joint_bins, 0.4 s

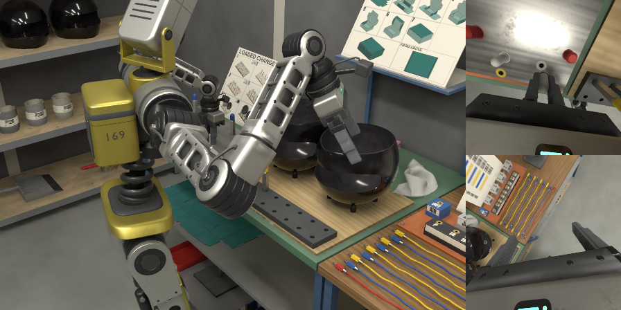R joints 162 89 -114 113 -95 115 -134, 337 -475 486, 43 -25 -87, -50 -86 0, 110. L joints 64 87 -94 113 76 -63 47, 314 408 89, 0 0 -100, 30 -96 0, 17. Torso joints 475. Base. Camera -184 -1278 954, 29 84 -47, 94 -33 -2

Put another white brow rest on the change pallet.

128 128 128 128 128 128 128 255 122 124 125 118 127 137 124 0 128 128 128 128
